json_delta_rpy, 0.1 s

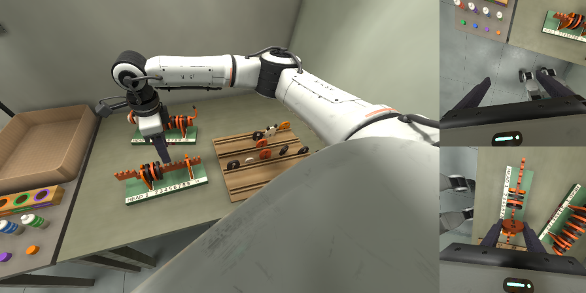R 501 -112 176, 0 0 -100, 95 -31 0, 54. L 360 280 343, 0 0 -100, 0 -100 0, 128. Base. Head -38 49. Camera 131 -48 588, 51 -40 -76, -61 -79 0

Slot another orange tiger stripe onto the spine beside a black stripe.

{"right": {"position": {"x": 0.8, "y": 4.3, "z": -4.0}, "rotation": {"roll": 0.2, "pitch": -0.2, "yaw": -0.2}, "grip": 0.35}}
